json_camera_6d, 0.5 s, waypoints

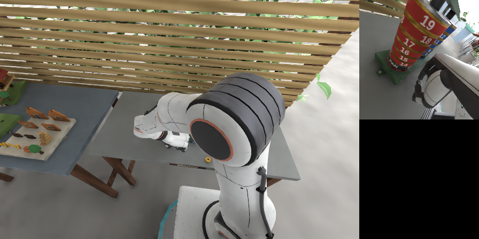R -11 146 785, -1 63 78, 97 -20 17, 7, tips 24 46 155, 25 85 157, 9 64 89, -14 60 80, -31 59 73. Base. Camera 736, 0 -63 -77
{"arm": {"position": [-0.011, 0.146, 0.785], "rotation": [-0.260, -0.751, 0.608, 0.966, -0.198, 0.169], "gripper": 0.007, "thumb": [0.024, 0.046, 0.155], "index": [0.025, 0.085, 0.157], "middle": [0.009, 0.064, 0.089], "ring": [-0.014, 0.060, 0.080], "little": [-0.031, 0.059, 0.073]}, "base": [0.000, 0.000, 0.000]}

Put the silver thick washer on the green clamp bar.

{"arm": {"position": [0.002, 0.077, 0.695], "rotation": [-0.540, -0.654, 0.529, 0.841, -0.416, 0.344], "gripper": 0.000, "thumb": [0.025, 0.053, 0.152], "index": [0.026, 0.078, 0.154], "middle": [0.009, 0.064, 0.089], "ring": [-0.014, 0.062, 0.079], "little": [-0.031, 0.059, 0.073]}, "base": [0.000, 0.000, 0.000]}
